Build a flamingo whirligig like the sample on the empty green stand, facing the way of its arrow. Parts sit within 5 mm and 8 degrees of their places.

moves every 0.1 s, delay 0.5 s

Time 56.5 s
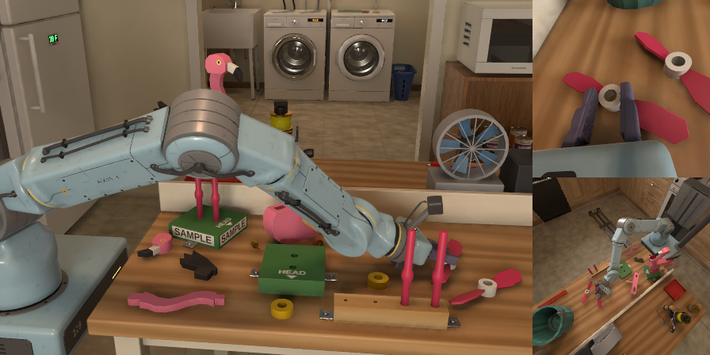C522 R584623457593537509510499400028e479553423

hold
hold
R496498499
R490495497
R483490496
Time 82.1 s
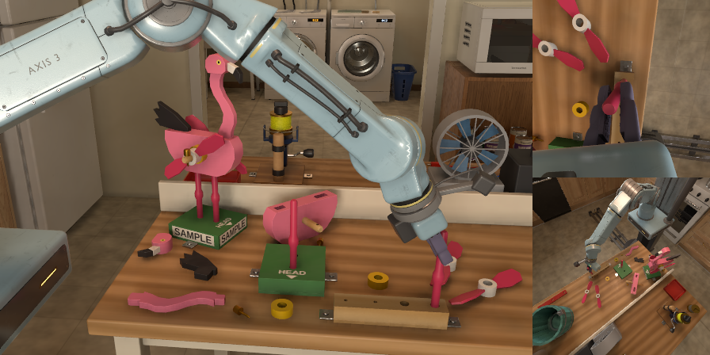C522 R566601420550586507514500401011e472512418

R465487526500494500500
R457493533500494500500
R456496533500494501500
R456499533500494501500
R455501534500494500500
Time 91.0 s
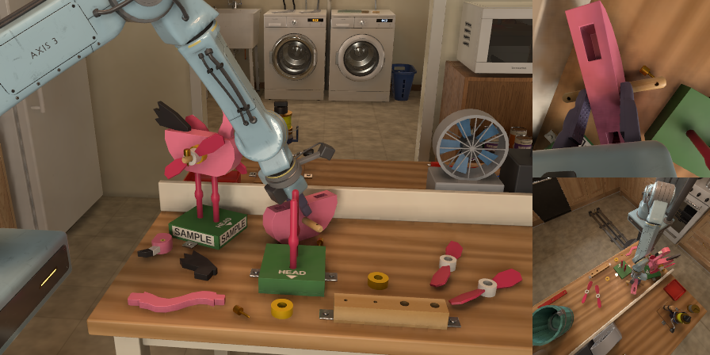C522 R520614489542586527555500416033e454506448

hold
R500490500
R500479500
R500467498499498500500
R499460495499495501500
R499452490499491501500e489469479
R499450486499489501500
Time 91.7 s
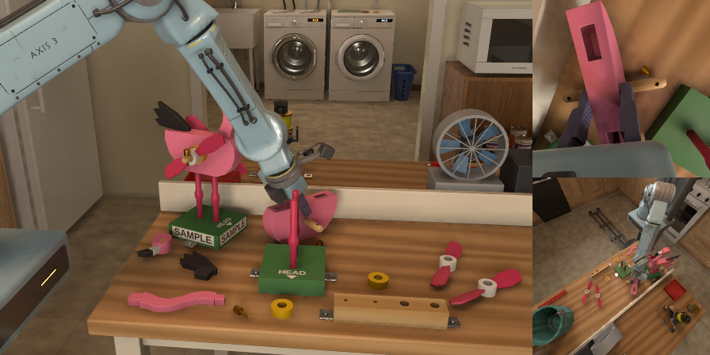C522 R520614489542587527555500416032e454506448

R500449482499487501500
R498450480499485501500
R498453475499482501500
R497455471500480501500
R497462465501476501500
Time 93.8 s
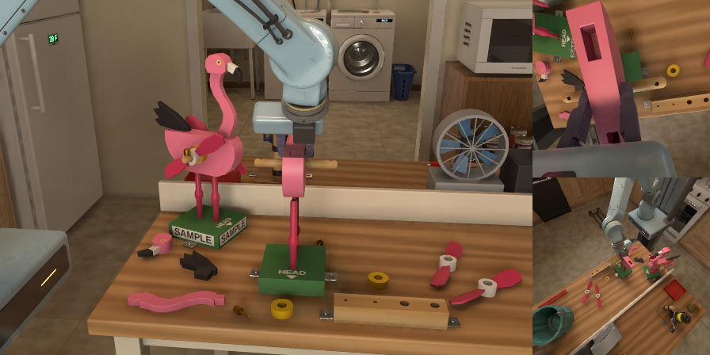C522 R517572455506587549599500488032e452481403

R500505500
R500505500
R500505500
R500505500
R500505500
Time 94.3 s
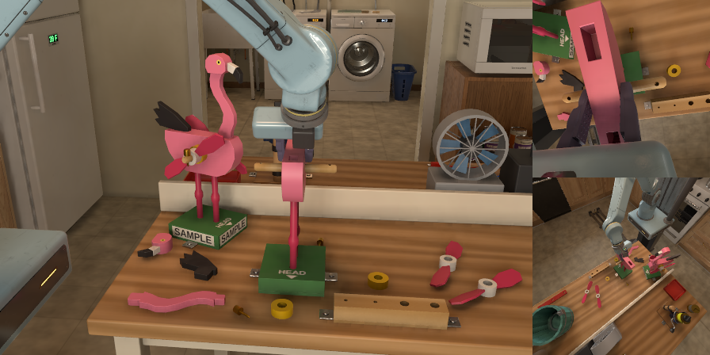C522 R517574455506587549599499488032e453482403

R500505500e505504495
R500505499e504503495
R500505499
R499505500501500501500
R500503500
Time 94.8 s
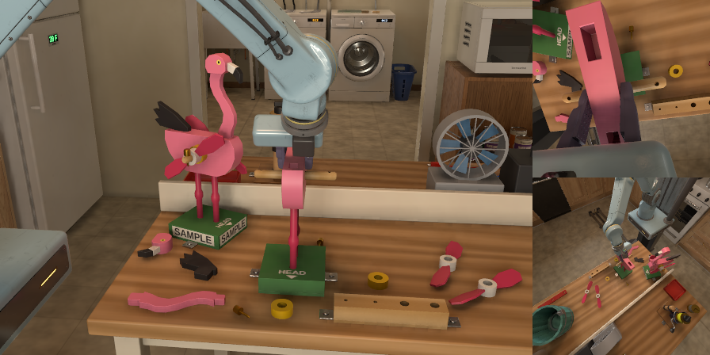C522 R517578455506587549599500488032e454484403

R500501499500500500500
hold
hold
hold
R500500500500500500511
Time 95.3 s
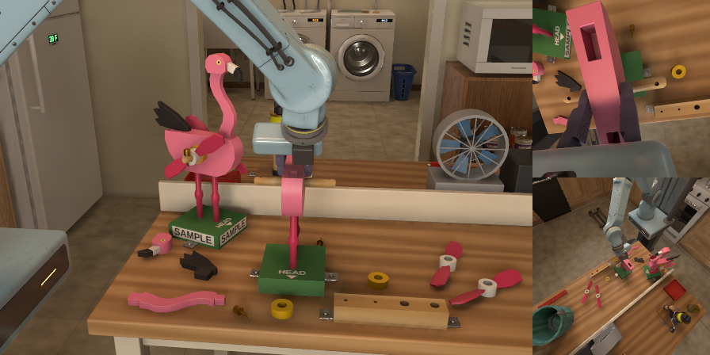C522 R516581455506586550599500488032e456485401

hold
hold
hold
R501496498
R502490494
R501481486500501500500
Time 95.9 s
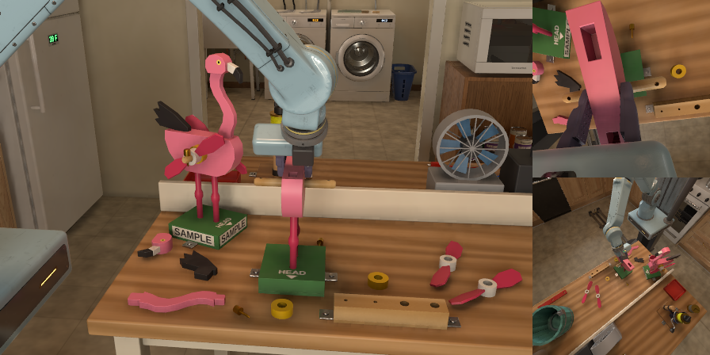C522 R516581455506587550599500488032e456485401

R500472478500502500500
R501468467500504500503
R505471457499508500500
R514485453499512501506
R525505457499516501500
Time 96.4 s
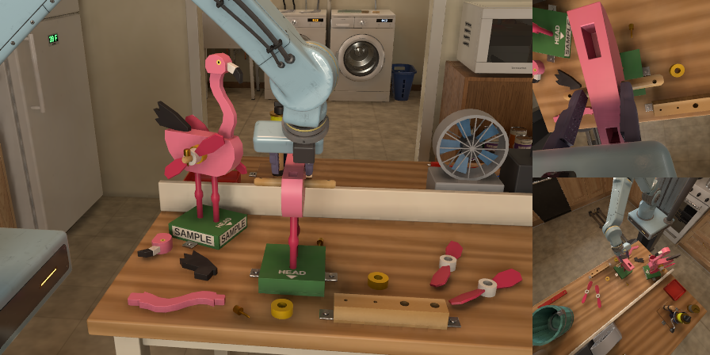C522 R517579454506587550599500488043e455484401

R532527469499516500500
R534541484499515500500
R532548497500513500500
R529552506500511499500
R526552512500509499500
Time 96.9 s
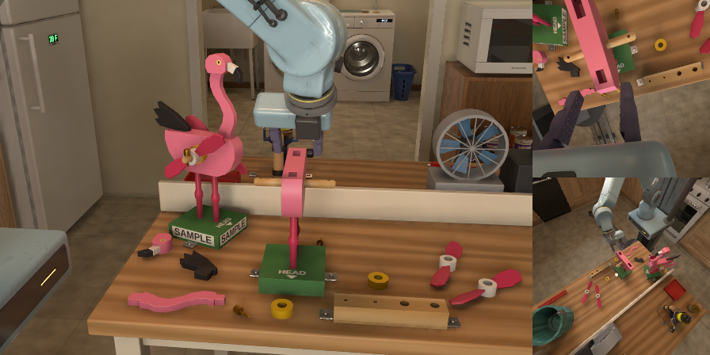C522 R519565435512587548597500476049e447477393

R524552517500508499500
R522551521501507499500
R519550523501506499500
R516544522500505499500
R511533518500503499500e513529511
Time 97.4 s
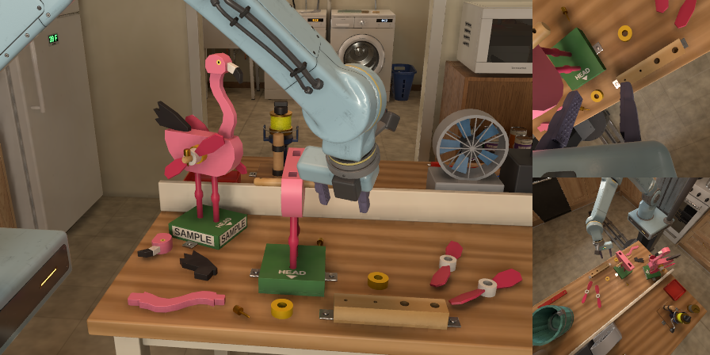C522 R536586427523587543588500452049e461491394

R506520513500502500500e508519505
R503509506e503509502
Re501503501
hold
hold
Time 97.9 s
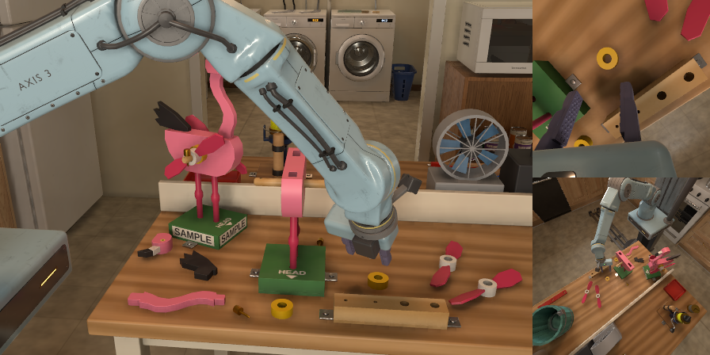C522 R548613437529587540581500441049e475512402

R502507504
R504514507
R505516508
R505514506501500499500
R504512505
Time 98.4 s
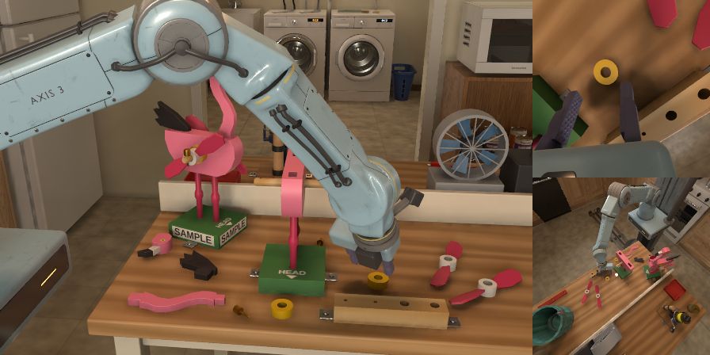C522 R550618440530587539580500440049e477518403

R504511505500500500490
R501507505
R498504505
hold
hold
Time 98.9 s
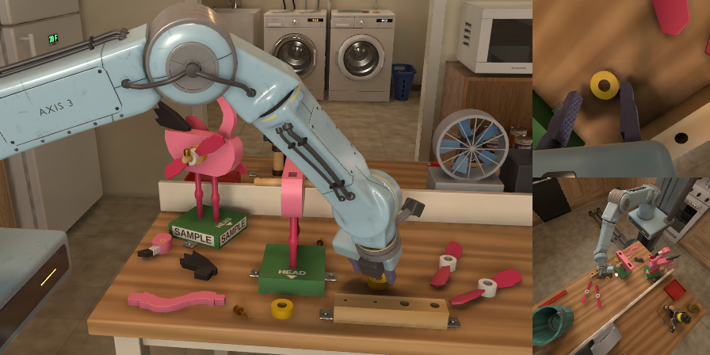C522 R552625443530586540580500440049e479524405

R500500500
R500500500500500500483
hold
hold
hold
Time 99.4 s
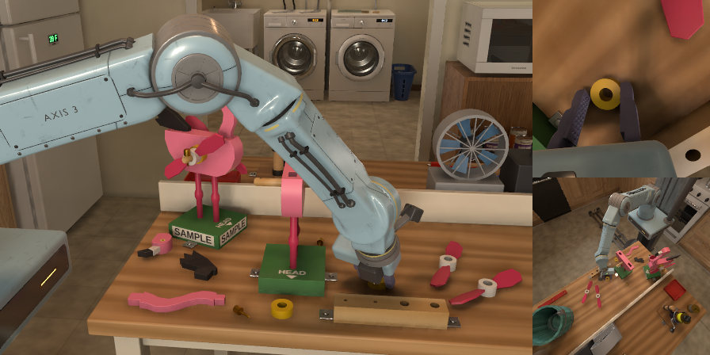C522 R552627445530587540580500440039e480527407

hold
hold
hold
hold
R500489499
R498478496500499499500
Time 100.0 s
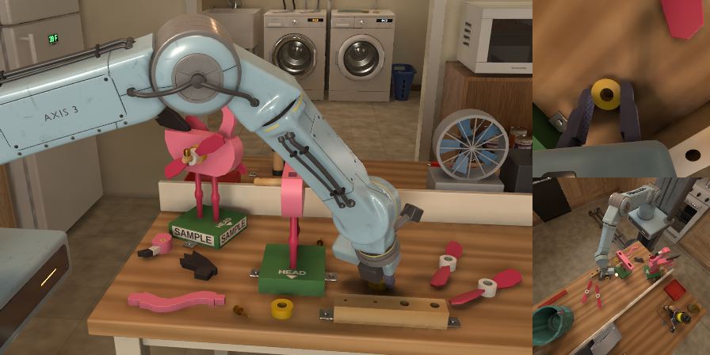C522 R552627445530587540580500440032e480527407

R492473483498496496500
R485474469496492492500
R478473458494489488500
R472474457493487486500
R466473459490484483500
R463472464488482480500
R460471473485481478500
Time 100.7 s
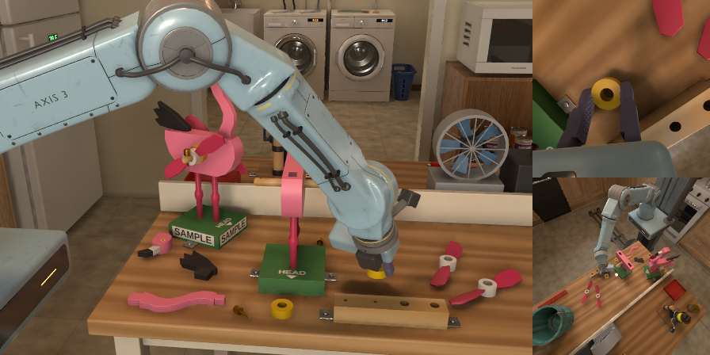C522 R550619440533586539582495443032e478520404

R457471480482480477500
R456472491479479476500
R456474500478479476500
R457476511476480476500
R459479521475482477500
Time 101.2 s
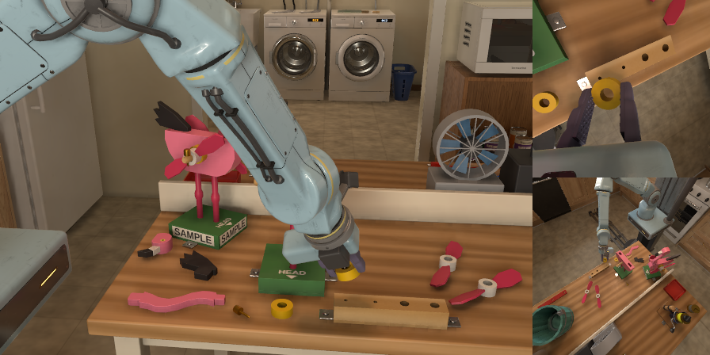C522 R532603419549580535587459473032e466501373

R464482531474484478500
R468485537474486479500
R475490541476489482500
R481493545478491485500
R486497548481493487500e502507557
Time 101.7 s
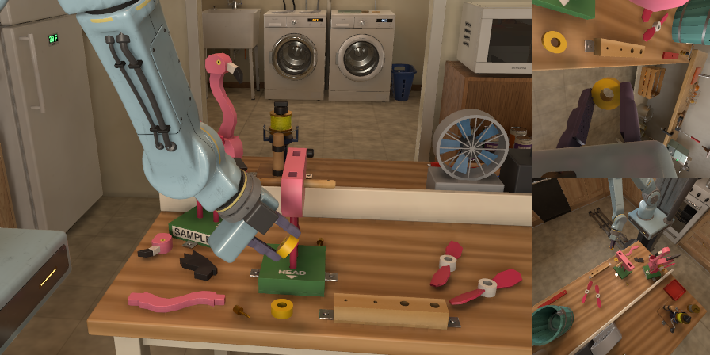C522 R508588419570566528560425529032e451484370

R490500551482494489500e503512555
R494502549485495491500e501513550
R497503541489496493500
R500503526493498496500
R501501511497499498500
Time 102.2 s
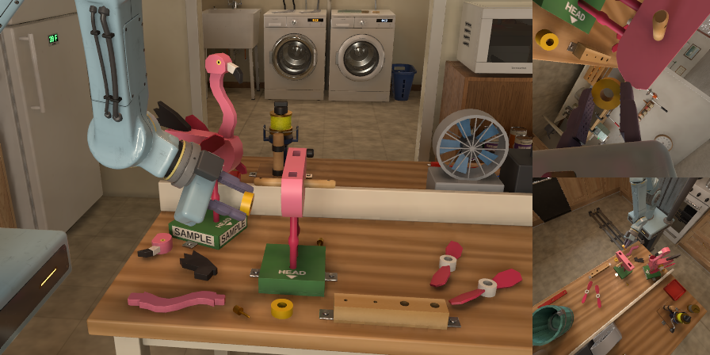C522 R494582440584551519523435572032e448478402

hold
hold
R501500500
R503500500
R505499499
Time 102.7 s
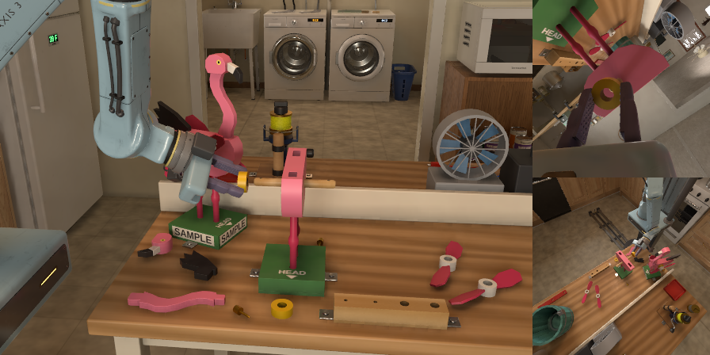C522 R491583461589543515510450586032e449484425

R506499499
R506500499
R505500499
R505500500
R505500500
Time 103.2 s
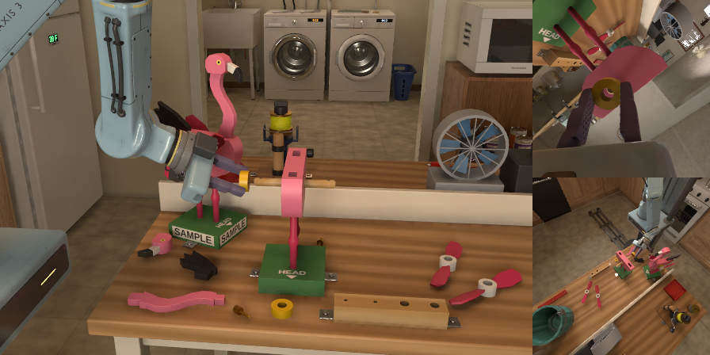C522 R492583461589543515509450586032e449484425

R506501499
R506500499
R505500500
R505500500
R506501499
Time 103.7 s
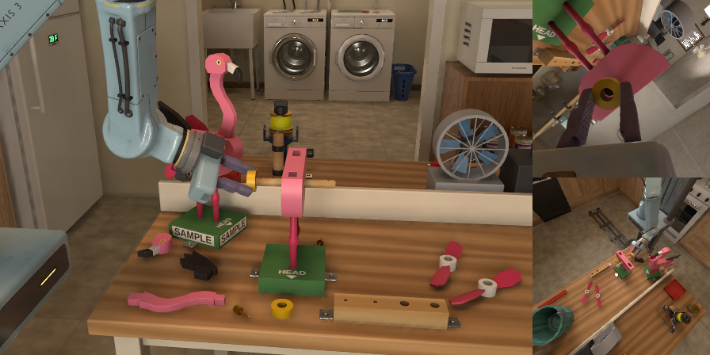C522 R495583460589543515509450586032e449484424

R506500499
R505500499
R505500499
R505500499
R505500500
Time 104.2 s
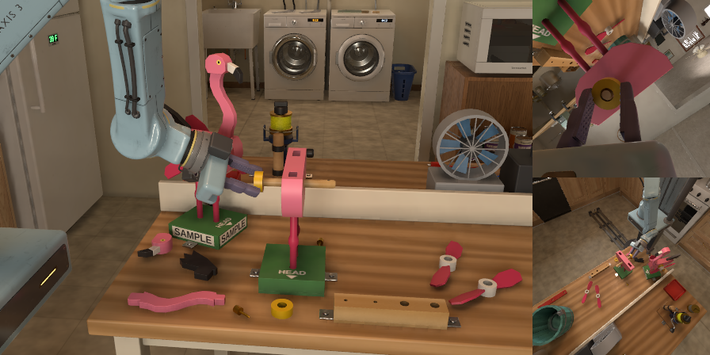C522 R498583460589543515509450586032e450485423

R505500500
R506500500
R506500499
R505500499
R505500499
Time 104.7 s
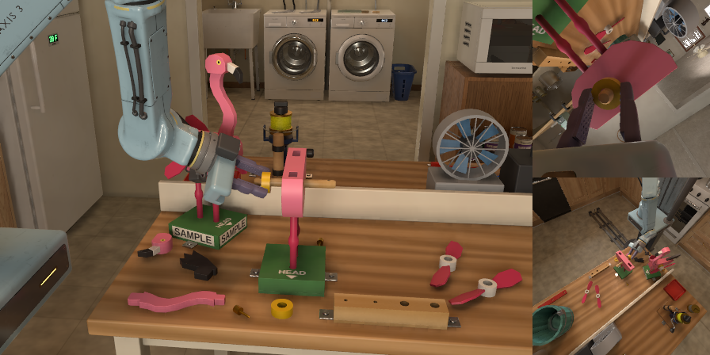C522 R501583460589543515509450586032e451485422

R506500500
R506500500
R505500499
R504500499
hold
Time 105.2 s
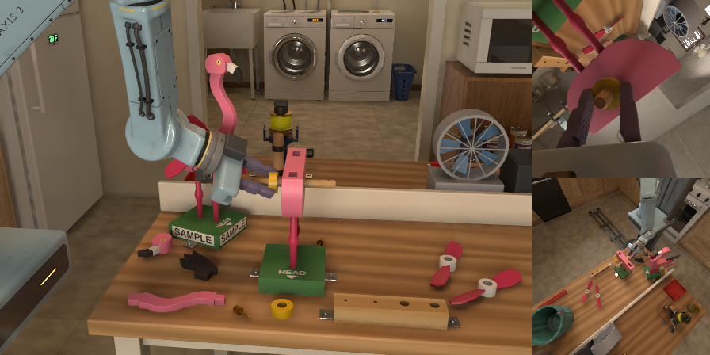C522 R504583459589543515510450586032e452486421

hold
hold
hold
R500500500500500500514
hold
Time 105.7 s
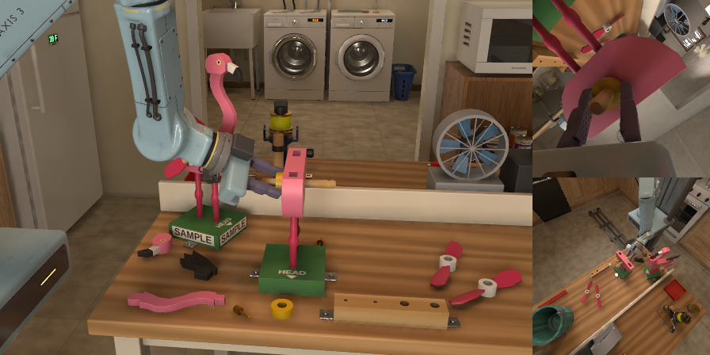C522 R507583459589543515510450586032e453486420

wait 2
R499499500
R494496500
R486492500
R477485497495497502500
R470480493489493504503e470472489
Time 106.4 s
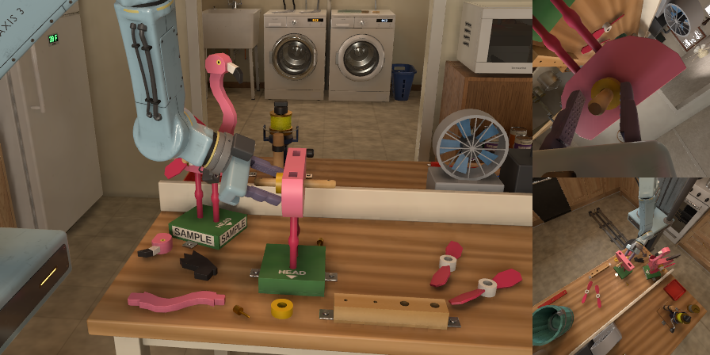C522 R507583459589543515510450586046e453486420

R468479491482486506500
R469482490476481509500
R471487492473477510500
R472493493473474510504
R475501495475472510500
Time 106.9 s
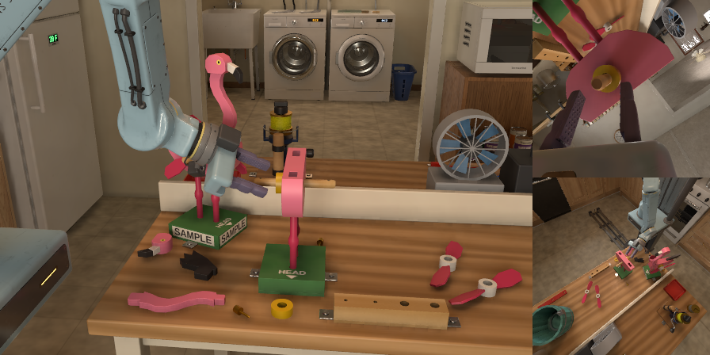C522 R500578458587546516508455589046e448481420

R476505496477471510503
R477509497478469509500
R479512499480468508500
R480516500482466508500
R482518500484465509500
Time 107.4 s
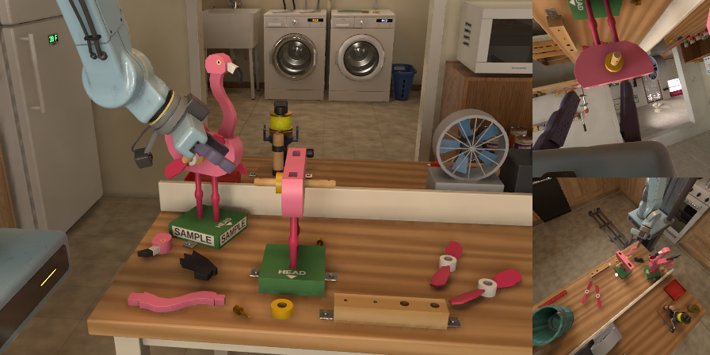C522 R483571454570568522473497596053e426465412

R483522501486465508500
R484525502488464508500
R486528503491463508500
R489531504494463508500
R491535505496463508500
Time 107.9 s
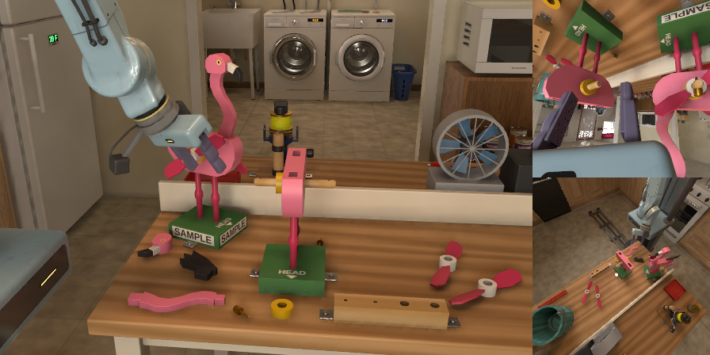C522 R471578453542587527422519560056e419462412

R493538506498463508500
R496542508500464507500
R500545509502465507500e550546502
R502538509503473506500
R503528507503482504500
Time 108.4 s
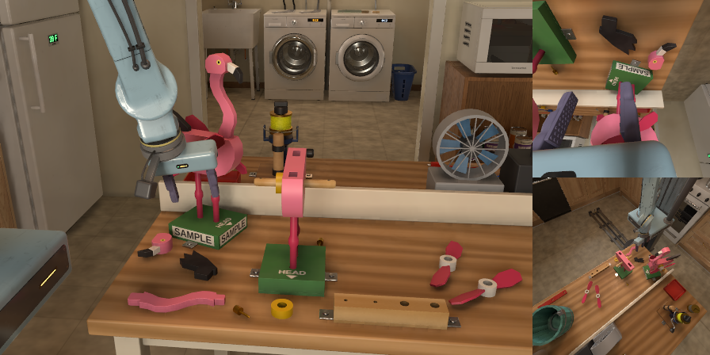C522 R464593455509596528401511492056e434469412

R502517504502490502500
R501506501501497501500
hold
hold
R499508502
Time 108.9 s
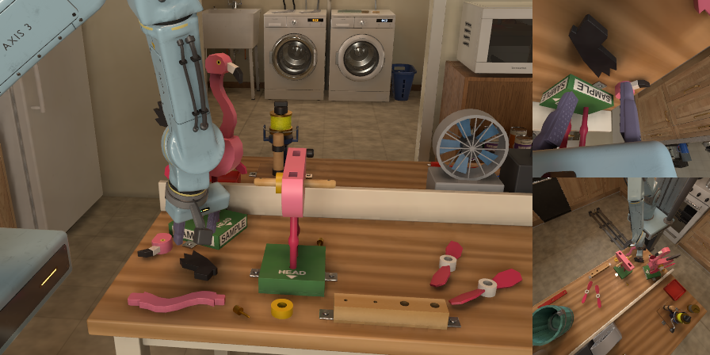C522 R463615459480595526422501437056e460491412

R497515504
R496517505
R496515504
R497513504
R498511503500500500490
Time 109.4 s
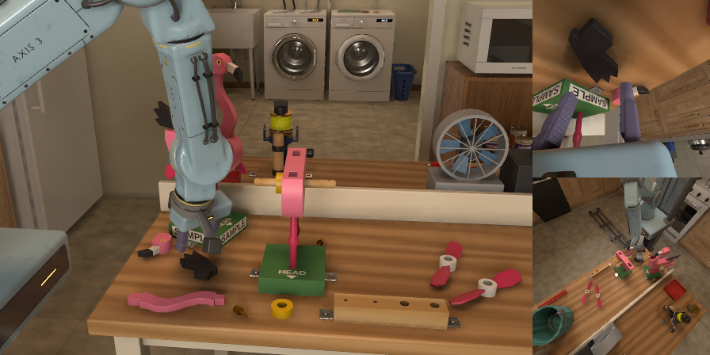C522 R463618460477594526426501433056e464496411

R500508504
R501505504
R501502502
hold
R500500500500500500483
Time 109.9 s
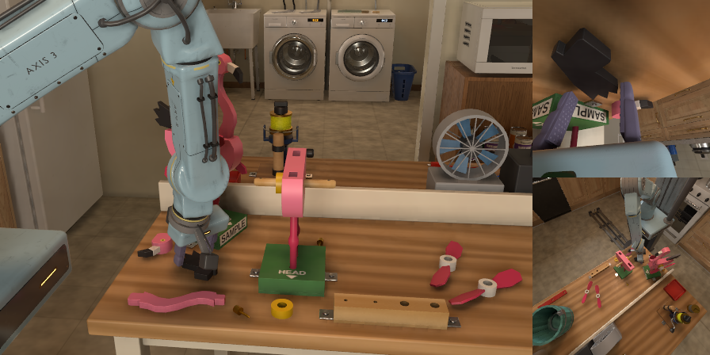C522 R461626462477594526426500433056e467503416

R500500500
hold
hold
hold
hold
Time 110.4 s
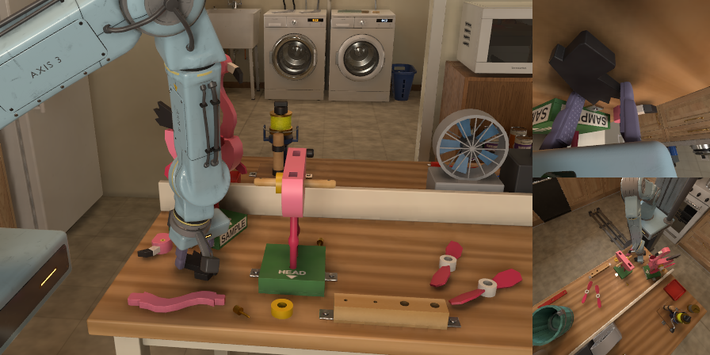C522 R462628463477594526426500433044e468505417

R500490500
R501481500499502500500
R503481500497512499500
R506487502495523498500
R509494502494531498500
R510499502494536498500
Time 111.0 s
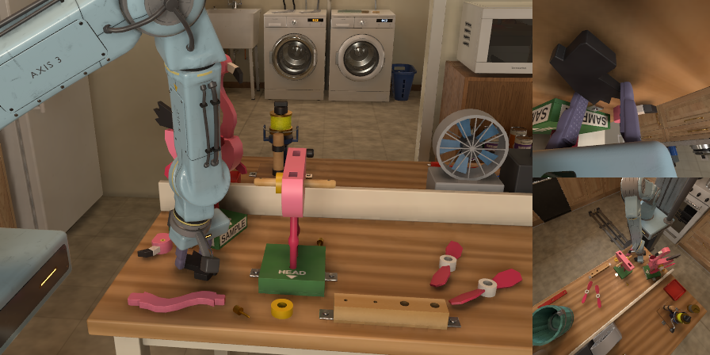C522 R462628463477594526426500433041e468505417

R511502502495537498500
R511502502496538497500
R511502501498537497500
R511503501500537497500
R511503501502537497500
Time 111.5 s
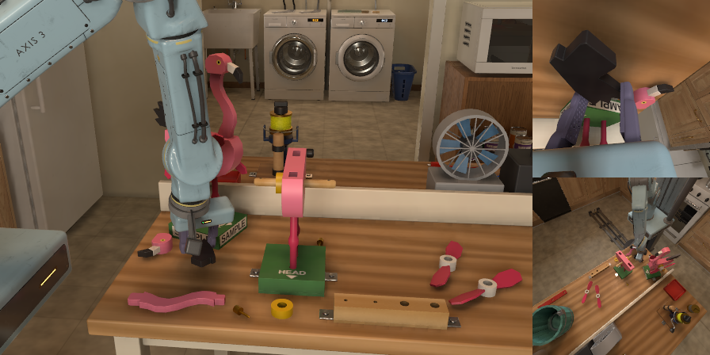C522 R465621464489596525406498465041e461496421

R510503502503537497500e502504503
R510504501504537497500
R509505500505534497500
R507507500505526497500
R505509500504517498500
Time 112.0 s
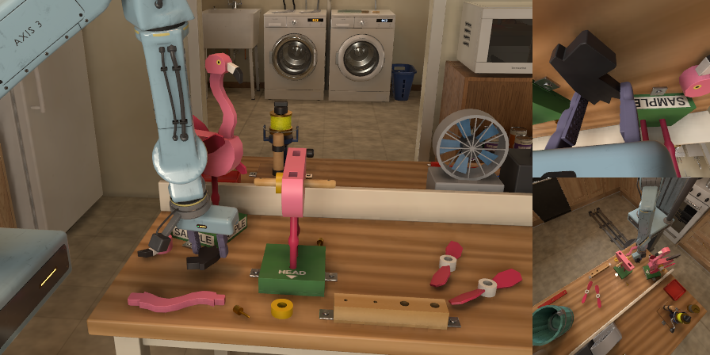C522 R471622464510597522407502536041e456494431

R503510500502508499500
R501509500
R500505500
R499502500500500500500
hold
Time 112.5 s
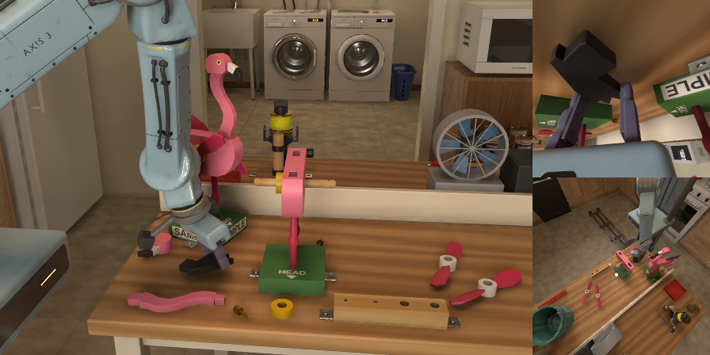C522 R476625464528594518443501582041e459498430

hold
R500500500500500500511
hold
hold
hold
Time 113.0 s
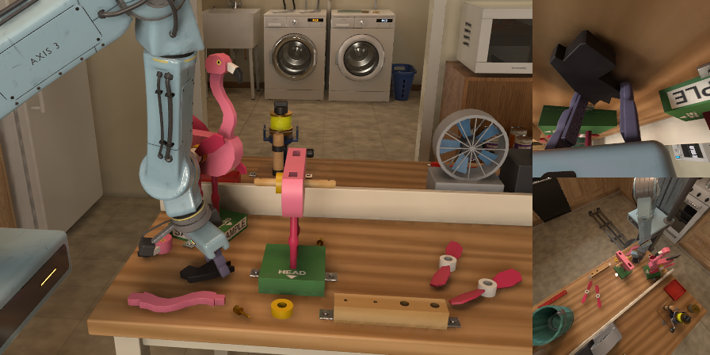C522 R476628465529594518447500585041e462502430

R500499500
R497493500
R494486499500501500500
R492477496503507501500
R491472493506515502500
R492475491509524503500
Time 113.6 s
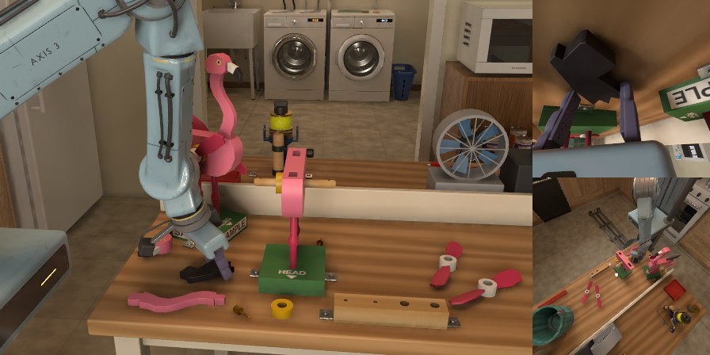C522 R476628465529594518447500585052e462502430

R493481491512531504503e502490471
R496487491514534505503e508497469
R497489492515535505500e509500471
R498491493515534505500e509503473
R498493493515534505500e510505474
